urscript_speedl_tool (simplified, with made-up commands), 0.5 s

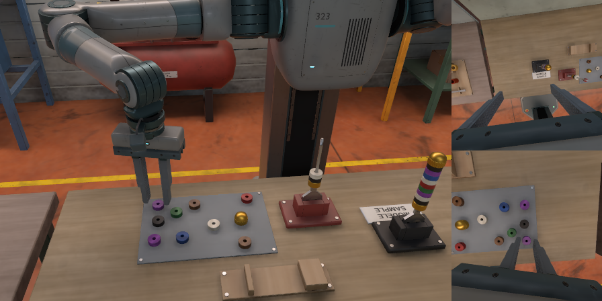R -145 540 605, 0 100 0, -99 0 13, 34. L 459 230 578, 0 100 0, -99 0 -13, 128. Camera 1333, 0 57 82, 100 0 0

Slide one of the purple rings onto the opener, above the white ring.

right: speedl(in_tool([0.001, -0.001, 0.024, 0.00, 0.00, 0.00]), a=5)
right: rq_move(187)
left: speedl(in_tool([0.000, 0.000, 0.000, 0.00, 0.00, 0.00]), a=5)
left: rq_move(0)
